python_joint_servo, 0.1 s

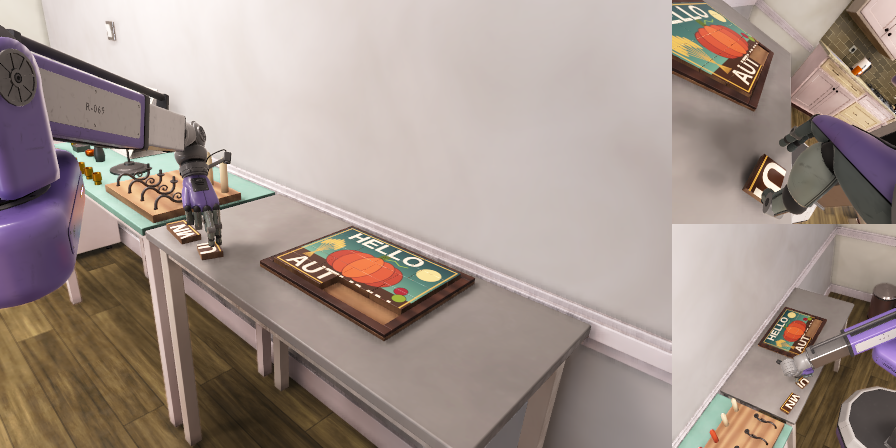R joints -60 71 154 -19 -103 149, 367 413 786, 1 0 -100, 4 -100 0, 63, tips 15 9 122, 24 86 123, 7 88 123, -9 32 78, -18 32 70. Torso joints 692. Base. Camera 230 -632 1258, 36 84 -40, 92 -39 2
arm.servo_j([-1.053, 1.242, 0.154, -0.334, -1.794, 2.608])
arm.gripper.move(0.063)
arm.move_thumb(0.015, 0.009, 0.122)
arm.move_index(0.024, 0.086, 0.123)
arm.move_middle(0.007, 0.088, 0.123)
arm.move_ring(-0.009, 0.032, 0.078)
arm.move_little(-0.018, 0.032, 0.070)
torso.move(0.692)
base.move(0.000, 0.000, 0.000)

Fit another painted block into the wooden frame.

arm.servo_j([-1.064, 1.237, 0.160, -0.322, -1.800, 2.628])
arm.gripper.move(0.064)
arm.move_thumb(0.015, 0.007, 0.122)
arm.move_index(0.024, 0.087, 0.123)
arm.move_ring(-0.009, 0.031, 0.077)
